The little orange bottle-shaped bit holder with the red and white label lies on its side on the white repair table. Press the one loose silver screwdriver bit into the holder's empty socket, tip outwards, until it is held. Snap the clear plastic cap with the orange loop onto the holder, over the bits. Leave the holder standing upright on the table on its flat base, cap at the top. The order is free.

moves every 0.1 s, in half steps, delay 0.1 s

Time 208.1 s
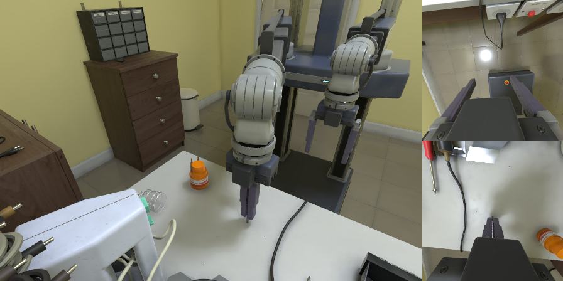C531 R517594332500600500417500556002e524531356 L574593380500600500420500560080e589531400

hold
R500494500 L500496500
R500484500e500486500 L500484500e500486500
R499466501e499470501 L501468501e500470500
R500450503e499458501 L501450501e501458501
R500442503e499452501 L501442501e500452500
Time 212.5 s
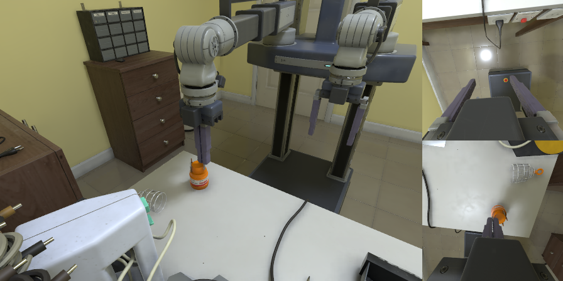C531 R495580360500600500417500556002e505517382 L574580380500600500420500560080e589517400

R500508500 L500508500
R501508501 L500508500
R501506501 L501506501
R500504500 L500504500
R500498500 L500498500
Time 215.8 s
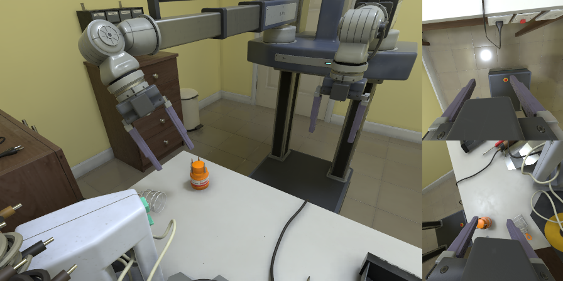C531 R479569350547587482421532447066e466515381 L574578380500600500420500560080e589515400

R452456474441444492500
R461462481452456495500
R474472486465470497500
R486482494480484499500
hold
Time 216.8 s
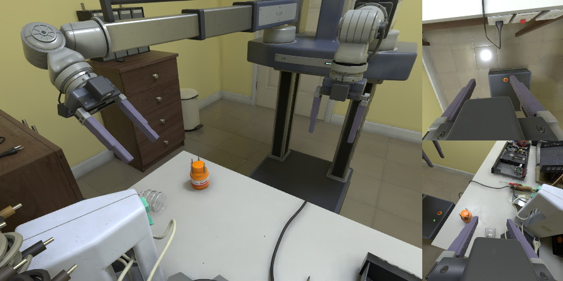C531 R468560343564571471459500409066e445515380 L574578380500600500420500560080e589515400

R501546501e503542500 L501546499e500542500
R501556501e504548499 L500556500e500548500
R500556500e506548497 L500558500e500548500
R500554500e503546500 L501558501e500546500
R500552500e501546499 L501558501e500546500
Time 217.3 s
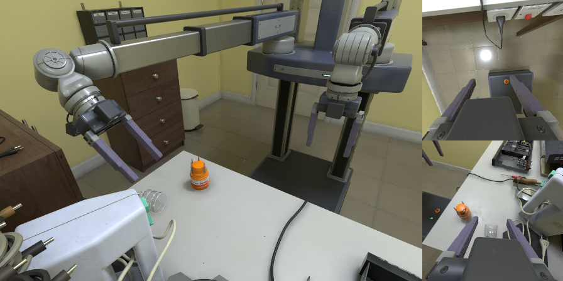C531 R468572343563572471459500409066e445525380 L574590380500600500420500560080e589525400

R501548501e501546501 L501556501e500546500
R501540501e497546503 L500546500e500546500
R501524501e496532504 L500530500e500532500
hold
hold
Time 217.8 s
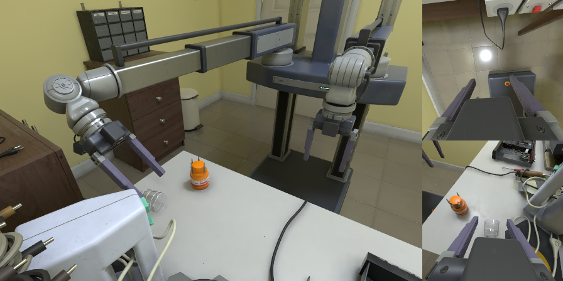C531 R468582343565571471459500409066e445537380 L574600380500600500420500560080e589537400

hold
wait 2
R500504500 L501504501
R500518500e500520500 L501518501e500520500
R500536500e500536500 L500536500e500536500
R501548501e503546500 L500548500e500546500
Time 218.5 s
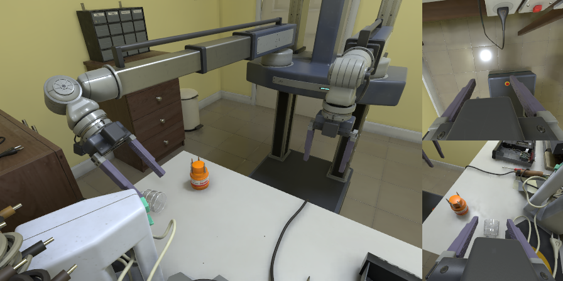C531 R468583343564571471459500409066e445539380 L574601380500600500420500560080e589539400

R501552501e503548500 L500552500e500548500
R501546501e500548500 L501546501e500548500
R500532500e499536501 L501534501e500536500
hold
L500500500
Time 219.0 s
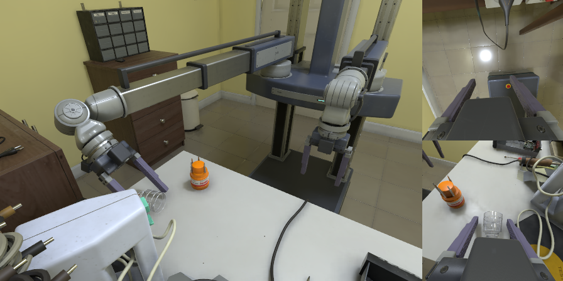C531 R468595343564571471459500409066e445550380 L574613380500600500420500560080e589550400

R501496501
hold
hold
R500498500500500500460
R500498500500500500460
R501498501500500500460
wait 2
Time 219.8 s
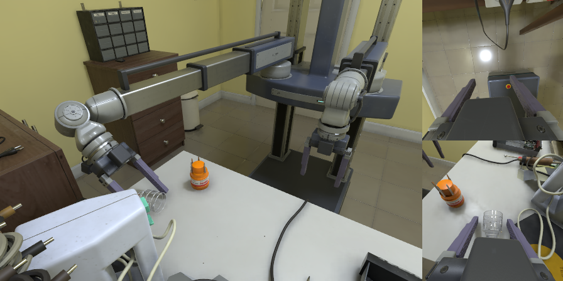C531 R468595343564571471459500409062e445551380 L574613380500600500420500560080e589551400

R500498500500500500460
R500498500500500500460
R500498500500500500490
R501498501500500500490
R501498501500500500490
R501498501500500500490
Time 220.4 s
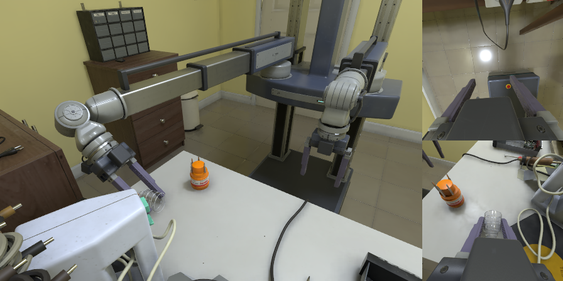C531 R468595343564571471459500409039e445551380 L574613380500600500420500560080e589551400

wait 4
R500496500 L501496501
R500486500e500490500 L501488501e500490500
R500472500e500474500 L500472500e500474500
R501454501e499460501 L500454500e500460500
R501442501e497454503 L500442500e500454500
R501438501e496452504 L501438501e500452500
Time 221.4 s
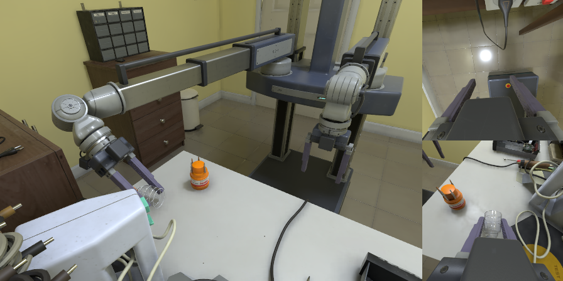C531 R468590343565571471459500409039e445546380 L574609380500600500420500560080e589546400

R500440500e496454501 L501438501e500454500
R500444500e499454501 L501438501e500454500
R500446500e500454500 L500442500e500454500
R501456501e506454500 L500450500e500454500
R501474501e506470500 L500468500e500470500
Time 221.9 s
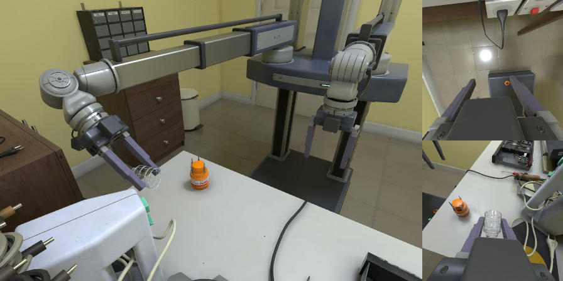C531 R468577343566570470459500409039e444533380 L574596380500600500420500560080e589533400

hold
hold
hold
L501498501
hold
R506496503509512495500
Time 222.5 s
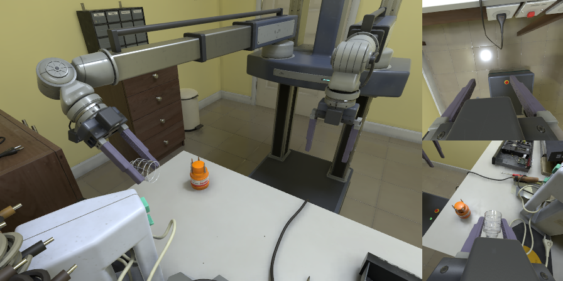C531 R468574343564571471459500409039e445530380 L574592380500600500420500560080e589530400

R512496508523526490500
R519496512540544482500
R525496518555560474500
R527496518562568470500
R529496520564570469500
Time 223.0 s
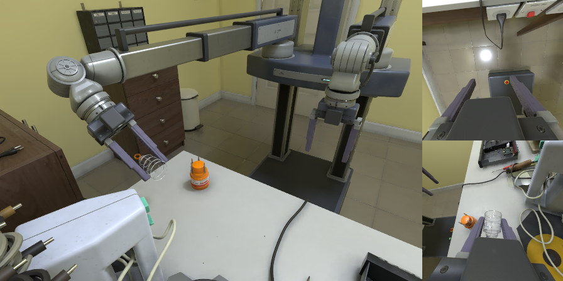C531 R472574346565570470433534434039e448530382 L574592380500600500420500560080e589530400

R529496520564570469500
R527496521564570469500
R529498520567572469500
R529498520567570469500
R529496520565570468500
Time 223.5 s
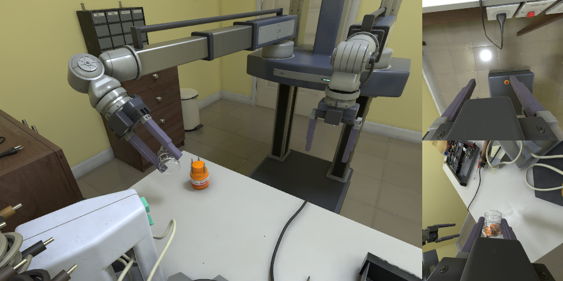C531 R479574351565570470430570512039e455530388 L574592380500600500420500560080e589530400

R527496521565572468500
R527496521564570469500
R529496520564570469500
R529496520565570468500
R529498520565570468500
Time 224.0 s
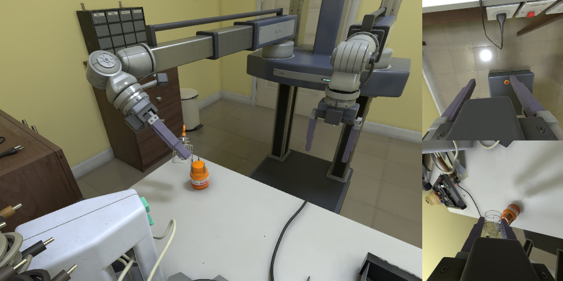C531 R486573356565570470479554581039e462530393 L574592380500600500420500560080e589530400

R527498518562566470500
R526498517556560473500
R521496514546550477500
R515496511533538483500
R508498506520522490500
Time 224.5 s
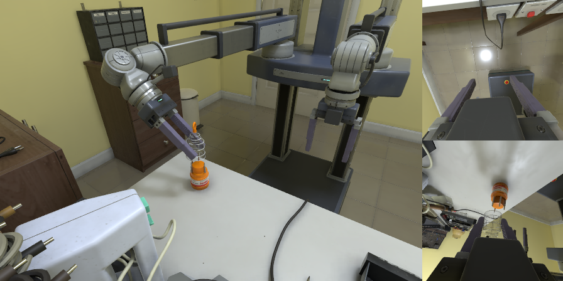C531 R492573360566569470535507593039e468530397 L574592380500600500420500560080e589530400

hold
R501498501501502499500
hold
R500498500500500500500
hold
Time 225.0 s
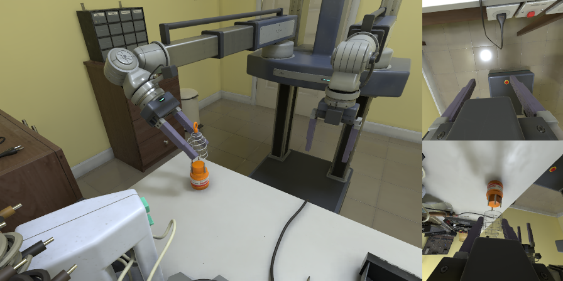C531 R493573361566569470541500591042e469530399 L574592380500600500420500560080e589530400

hold
R501498501
hold
hold
hold
R500498503
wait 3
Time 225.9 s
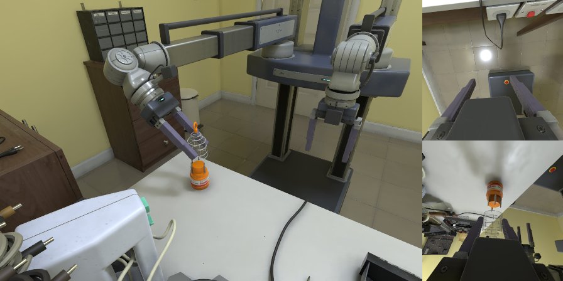C531 R493573361566569470541500591043e468530399 L574592380500600500420500560080e589530400

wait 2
R500500500 L500500500
hold
R501502501 L500502500
R501502501 L501502501
R501504501 L501504501
R500504500 L501504501
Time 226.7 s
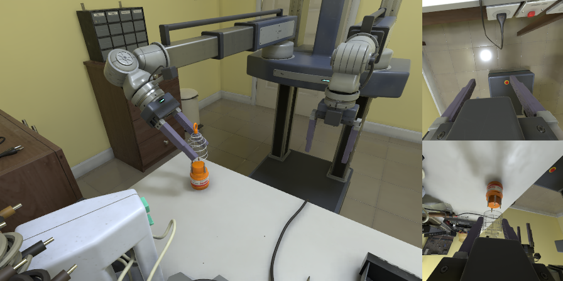C531 R493574361566569470541500591043e468530399 L574593380500600500420500560080e589530400

R500506500 L500506500
R500506500 L500506500
R501506501 L500506500
R501506501 L500506500
R500508500 L500508500
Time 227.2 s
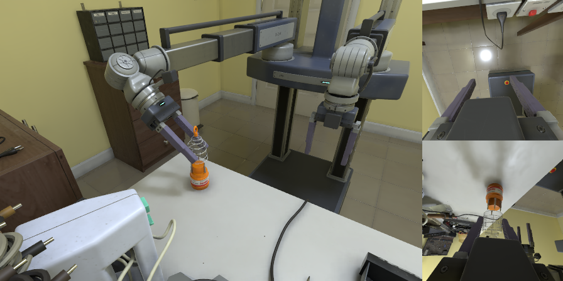C531 R493576361566569470541500591043e468532399 L574595380500600500420500560080e589532400

R500510500 L501510501
R500510500 L501510501
R501508501 L501508501
R501508501 L500508500
R500508500 L500508500
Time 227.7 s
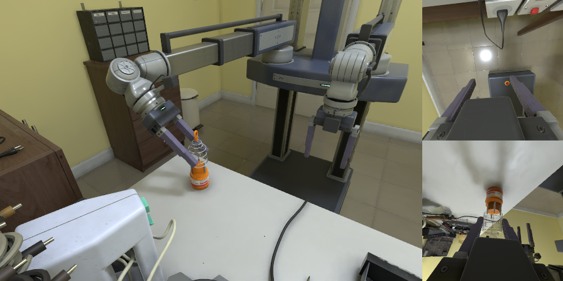C531 R493578361566569470541500591043e468535399 L574598380500600500420500560080e589535400

R500510500 L500510500
R500510500 L500510500
R501510501 L500508500
R501508501 L501508501
R500508500 L501508501
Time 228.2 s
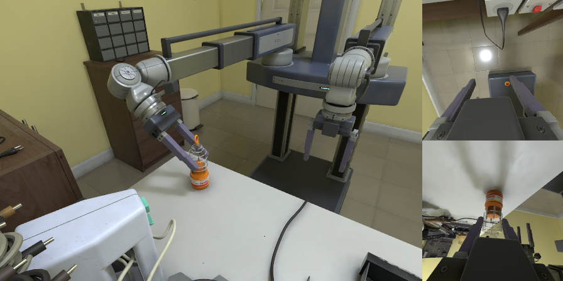C531 R493581361566569470541500591043e468538399 L574600380500600500420500560080e589538400

R500508500 L500508500
R500506500 L500506500
R501506501 L500506500
R501506501 L501506501
R500506500 L500506500
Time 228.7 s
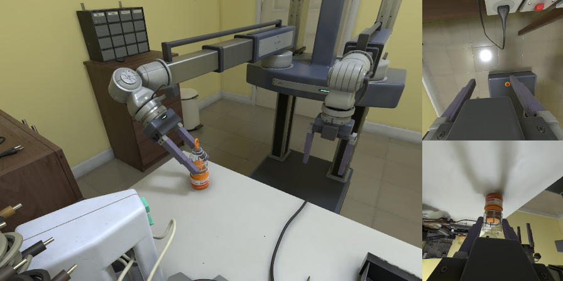C531 R493584361566569470541500591043e468540399 L574603380500600500420500560080e589540400

R500504500 L500504500
R500498500 L500496500
hold
hold
R501498501
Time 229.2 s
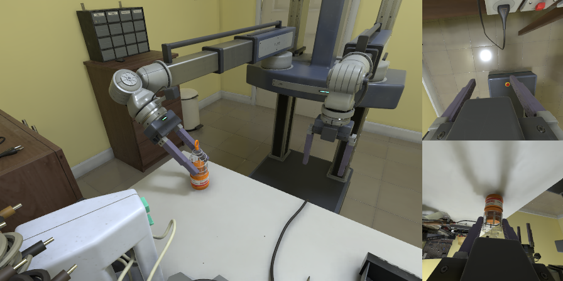C531 R493584361566569470541500591043e468540399 L574603380500600500420500560080e589540400

hold
hold
R500494500 L500496500
R500492500 L500492500
hold
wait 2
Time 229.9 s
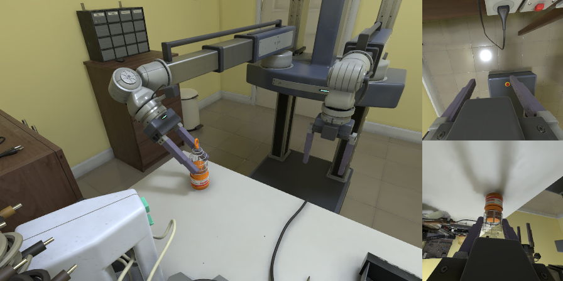C531 R493583361566569470541500591043e468540399 L574602380500600500420500560080e589540400

hold
L501498501
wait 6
L500500500
R501500501
R501502501 L500504500
R501506501 L500506500
R500506500 L501506501
R500498500 L500498500
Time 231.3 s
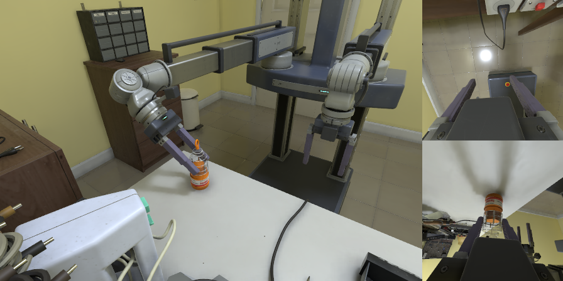C531 R493584361566569470541500591043e468541399 L574603380500600500420500560080e589541400

hold
hold
R501498501
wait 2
R500496500 L501496501
R500492500 L501494501
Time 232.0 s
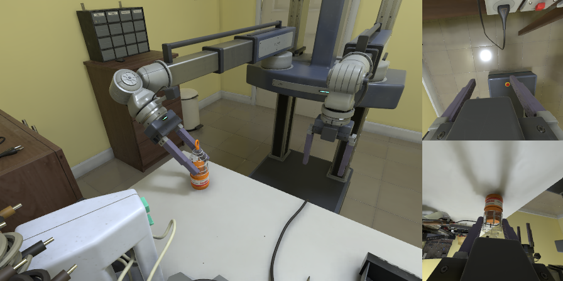C531 R493584361566569470541500591043e469541399 L574603379500600500420500560080e589541400

L500492500
L500496500
hold
R501498501
hold
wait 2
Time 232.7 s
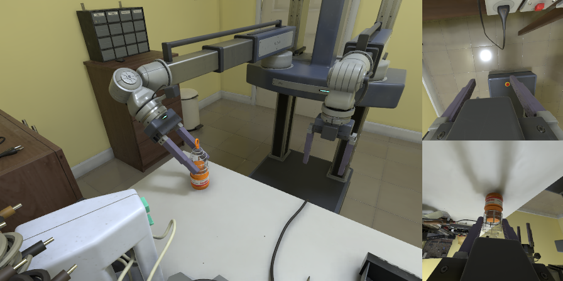C531 R493583361566569470541500591043e469540399 L574603380500600500420500560080e589540400

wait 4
R500498500
hold
hold
hold
R500500500 L500500500
R500504500 L500502500
R500506500 L501506501
R501506501 L501506501
R501504501 L500504500
R500502503 L500502500
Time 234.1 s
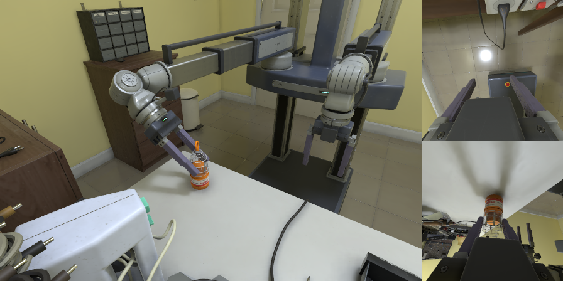C531 R493585361566569470541500591043e468541399 L574604380500600500420500560080e589541400

hold
hold
R500498500
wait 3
L500500500
R500500500
R500504500 L500504500
R501506501 L500506500
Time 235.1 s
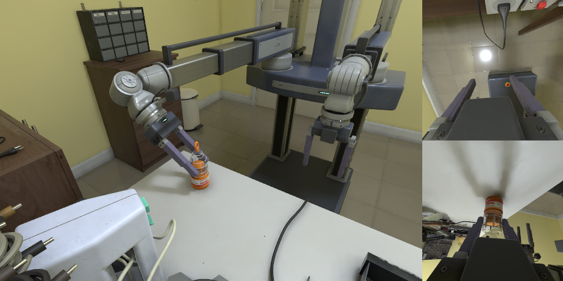C531 R493586361566569470541500591043e468542399 L574605380500600500420500560080e589542400

R501506501 L501506501
R501506501 L501506501
R500510500 L500508500
R500500500500500500500e500500500 L500498500e500500500
hold
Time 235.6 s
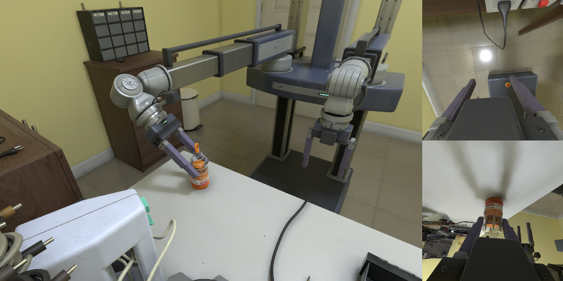C531 R493587361566569469541501591043e468544399 L574606380500600500420500560080e589544400

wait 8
R500500500500500500519
hold
hold
hold
hold
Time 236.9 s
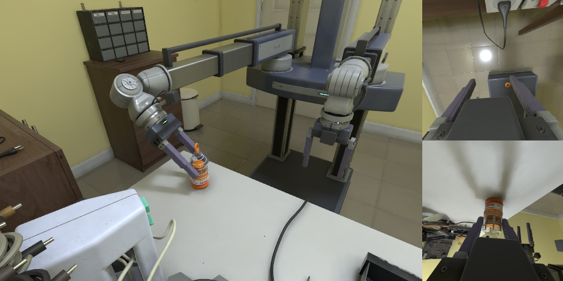C531 R493587361566569470541501591046e468543399 L574606380500600500420500560080e589543400

hold
hold
L500498500
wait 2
R500494500 L500496500
R500484500e500486500 L500484500e500486500
R500468500e500470500 L501468501e500470500
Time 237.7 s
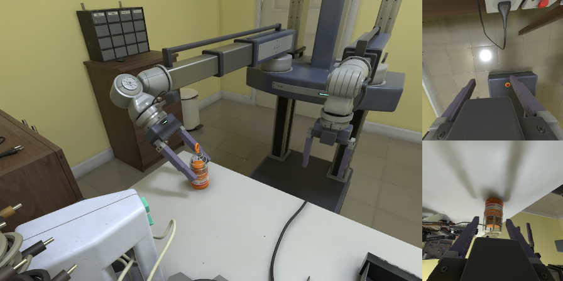C531 R493587361566569470541501591062e468543399 L574606380500600500420500560080e589543400

R501452501e499458501 L501452501e500458500
R501440501e494454503 L501440501e500454500
R501438501e494452503 L500438500e500452500
R500442500e496454501 L500438500e500454500
R500444500e497454500 L500438500e500454500
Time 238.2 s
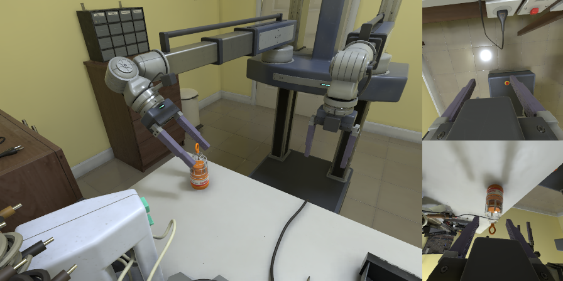C531 R493576361567568469541501591062e468533399 L574596380500600500420500560080e589533400

R500444500e499454501 L500438500e500454500
R501448501e500454500 L501442501e500454500
R501460501e506454497 L501452501e500454500
R500478500e504472499
R500492500 L500490500
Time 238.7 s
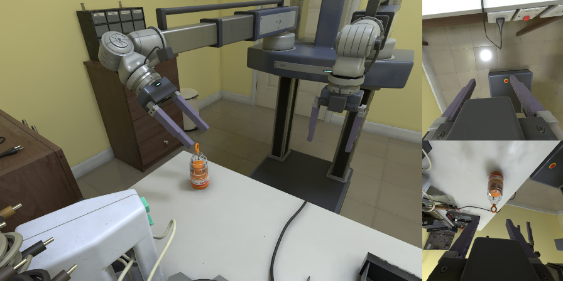C531 R493564361566568470541501591062e468521399 L574583380500600500420500560080e589521400

hold
hold
hold
hold
hold
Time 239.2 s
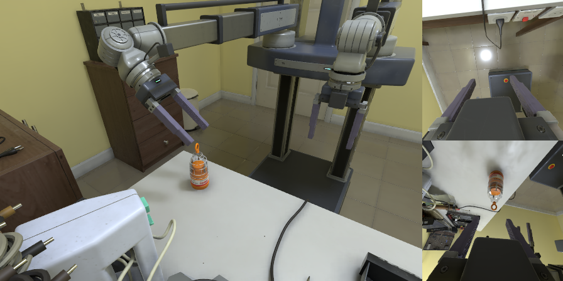C531 R493563361566569470541501591062e468520399 L574582380500600500420500560080e589520400

hold
hold
hold
hold
hold
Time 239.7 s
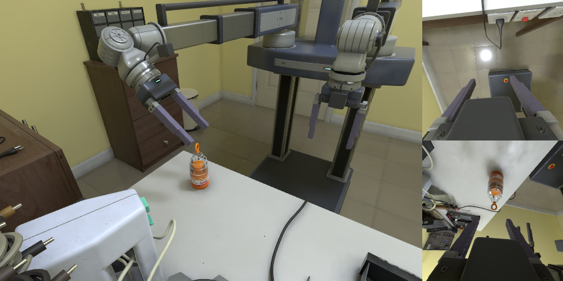C531 R493563361566569470541501591062e468520399 L574582380500600500420500560080e589520400

done
